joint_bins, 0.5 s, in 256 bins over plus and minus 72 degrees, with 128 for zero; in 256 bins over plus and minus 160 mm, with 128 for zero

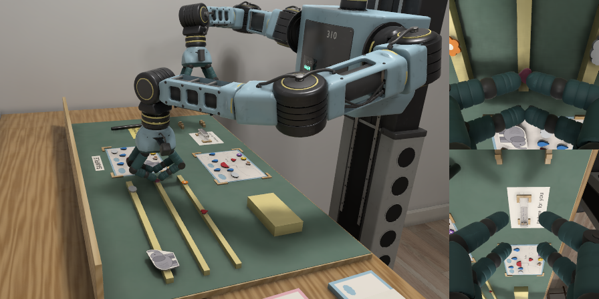R joints 104 92 -99 133 -76 84 41, 337 -278 132, -1 26 -97, -100 0 0, 28, tips 19 -22 131, 19 22 131, -19 22 131, -19 -22 131. L joints 74 11 -81 67 -104 86 54, 537 16 19, 0 -7 -100, 100 0 0, 4, tips 19 9 110, 19 -10 109, -19 -6 109, -19 8 109. Torso joints 635. Base. Camera 737 875 451, -36 -85 -37, -93 37 5

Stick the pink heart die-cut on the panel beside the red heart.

128 128 128 128 128 128 128 64 128 128 128 128 128 128 128 128 128 128 128 128 129 132 128 156 128 135 151 0 128 128 128 128 128 128 128 128 128 128 128 128 128 128 128 128
